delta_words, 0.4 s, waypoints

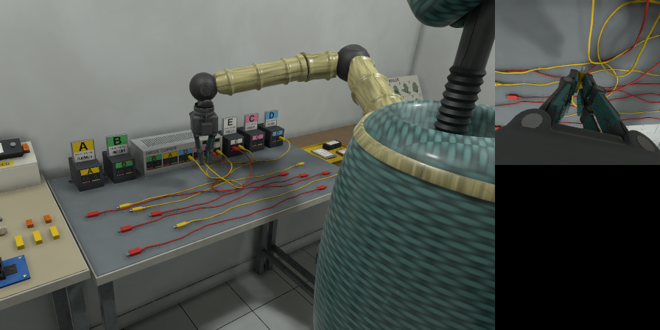R -113 484 1110, 2 100 0, 96 -2 28, 11. Base. Camera 598, 2 41 91, 100 -6 0

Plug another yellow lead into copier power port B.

R left 115 down 28 away 31 ccw 18 tipleft 1 close 11 B500500500
